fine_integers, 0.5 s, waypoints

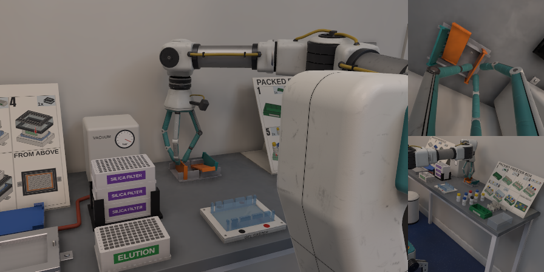R 707 -8 50, 0 0 -100, -3 100 0, 18, tips 0 -15 199, 14 8 199, -14 8 199. Camera -163 280 413, 88 -37 -30, -37 -93 4
70657,-760,5009,411,-31401,12,1846,0,-1545,19949,1369,799,19940,-1356,768,19926

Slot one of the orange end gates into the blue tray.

70657,-761,4009,358,-31385,38,0,0,164,19501,-494,-295,19290,489,-314,19277
